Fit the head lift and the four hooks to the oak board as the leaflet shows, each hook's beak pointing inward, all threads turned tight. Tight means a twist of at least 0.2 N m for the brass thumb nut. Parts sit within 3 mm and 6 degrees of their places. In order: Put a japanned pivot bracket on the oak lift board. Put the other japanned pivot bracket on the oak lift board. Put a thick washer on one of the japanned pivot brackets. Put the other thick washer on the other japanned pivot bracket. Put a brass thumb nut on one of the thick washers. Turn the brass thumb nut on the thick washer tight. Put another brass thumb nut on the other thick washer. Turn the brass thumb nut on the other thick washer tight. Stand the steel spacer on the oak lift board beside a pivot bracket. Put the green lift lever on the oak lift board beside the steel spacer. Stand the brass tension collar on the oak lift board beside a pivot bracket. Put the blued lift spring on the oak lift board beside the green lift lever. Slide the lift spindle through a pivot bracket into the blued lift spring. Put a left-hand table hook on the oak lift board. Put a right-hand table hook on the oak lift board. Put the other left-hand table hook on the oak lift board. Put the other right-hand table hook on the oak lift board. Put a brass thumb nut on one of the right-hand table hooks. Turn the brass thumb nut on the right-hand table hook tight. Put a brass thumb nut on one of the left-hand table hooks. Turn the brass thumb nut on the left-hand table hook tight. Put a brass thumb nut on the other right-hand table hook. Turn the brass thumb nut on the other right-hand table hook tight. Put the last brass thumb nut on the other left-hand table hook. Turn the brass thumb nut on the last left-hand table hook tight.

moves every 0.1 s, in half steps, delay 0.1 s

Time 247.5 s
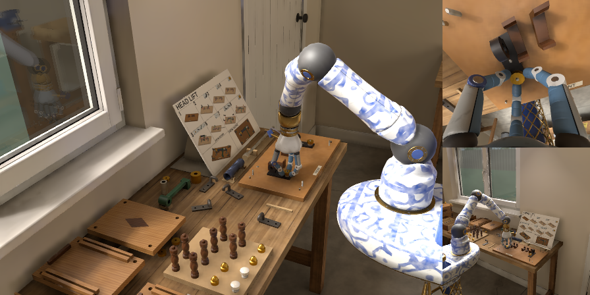C528 R550716594500600500599500514024t500480647i521510647m486509646e558598535

Ri500501500m497501500
Ri499500500m497501501
Rt500499500i498500500m497501501
Rm497501501
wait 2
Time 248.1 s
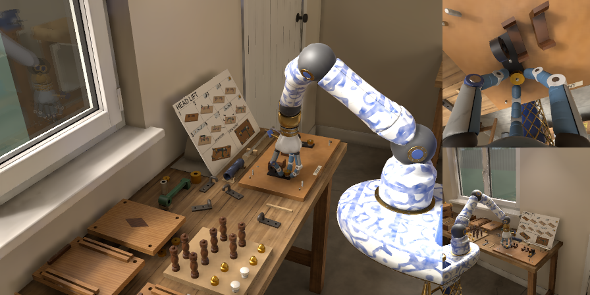C528 R550716594500600500599500514030t500477647i521512647m481512647e558598535

R500492500
R500482500
R501466502
R501448502
